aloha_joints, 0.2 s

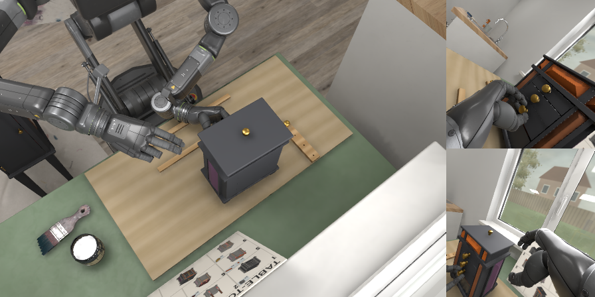R joints 97 58 -85 94 93 -26 17, 619 -190 1088, 35 50 -79, 79 29 53, 60, tips 15 9 125, 24 84 125, 7 84 126, -10 40 66, -22 39 59. L joints 64 -3 -98 67 -26 -105 -170, 608 -13 897, 99 -13 -1, -13 -98 -14, 12, tips 14 -33 124, 24 -59 125, 5 -59 125, -10 -42 56, -22 -42 51. Torso joints 256. Base. Camera 1002 -327 1887, -34 26 -90, 59 80 1
[1.115, -0.048, -1.711, 1.165, -0.455, -1.839, -2.975, 0.12, 0.014, -0.033, 0.124, 0.024, -0.059, 0.125, 0.005, -0.059, 0.125, -0.010, -0.042, 0.056, -0.022, -0.042, 0.051, 1.697, 1.012, -1.487, 1.648, 1.629, -0.446, 0.293, 0.63, 0.015, 0.009, 0.125, 0.024, 0.084, 0.125, 0.007, 0.084, 0.126, -0.010, 0.040, 0.066, -0.022, 0.039, 0.059, 0.256, 0.000, 0.000, 0.000]

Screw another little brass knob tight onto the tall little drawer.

[1.072, -0.029, -1.550, 1.245, -0.396, -1.788, -2.784, 0.14, 0.014, -0.032, 0.124, 0.024, -0.061, 0.125, 0.005, -0.061, 0.125, -0.010, -0.042, 0.056, -0.021, -0.041, 0.051, 1.697, 1.012, -1.487, 1.649, 1.628, -0.446, 0.293, 0.63, 0.014, 0.009, 0.125, 0.024, 0.085, 0.125, 0.007, 0.084, 0.126, -0.010, 0.040, 0.066, -0.021, 0.039, 0.059, 0.256, 0.000, 0.000, 0.000]
